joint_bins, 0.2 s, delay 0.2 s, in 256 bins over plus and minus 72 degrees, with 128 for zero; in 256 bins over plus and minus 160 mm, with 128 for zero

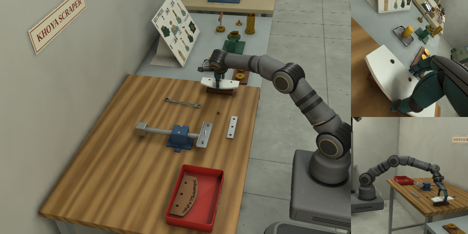R joints 30 45 1 58 -37 62 74, 529 -356 54, 0 0 -100, 2 -100 0, 61, tips 13 4 104, 17 77 105, 3 78 105. Torso joints 461. Base. Camera 272 1031 1023, 25 -73 -63, -96 -28 -6

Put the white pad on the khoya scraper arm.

128 126 129 124 129 133 123 146 128 128 128 128 128 128 128 128 128 128 128 128 128
